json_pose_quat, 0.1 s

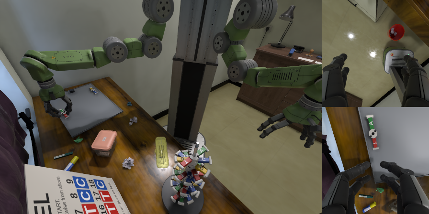R 437 -578 91, 0 1 -100, -78 63 1, 22, tips 19 -19 147, 18 19 147, -18 20 147, -18 -19 146. L 358 389 157, 0 0 -100, 0 -100 0, 126, tips 18 74 147, 18 -74 147, -18 -74 147, -18 74 147. Base. Camera 840 27 579, -76 -19 -63, -27 96 3
{"right": {"position": [0.437, -0.578, 0.091], "rotation": [0.003, -0.433, 0.902, 0.007], "gripper": 0.022, "thumb": [0.019, -0.019, 0.147], "index": [0.018, 0.019, 0.147], "middle": [-0.018, 0.020, 0.147], "ring": [-0.018, -0.019, 0.146]}, "left": {"position": [0.358, 0.389, 0.157], "rotation": [0.001, 1.000, 0.000, -0.001], "gripper": 0.126, "thumb": [0.018, 0.074, 0.147], "index": [0.018, -0.074, 0.147], "middle": [-0.018, -0.074, 0.147], "ring": [-0.018, 0.074, 0.147]}, "base": [0.000, 0.000, 0.000]}

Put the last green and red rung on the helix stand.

{"right": {"position": [0.411, -0.614, 0.072], "rotation": [-0.001, -0.473, 0.881, 0.002], "gripper": 0.023, "thumb": [0.019, -0.020, 0.147], "index": [0.018, 0.020, 0.147]}, "left": {"position": [0.358, 0.389, 0.156], "rotation": [0.000, 1.000, 0.000, -0.001]}}
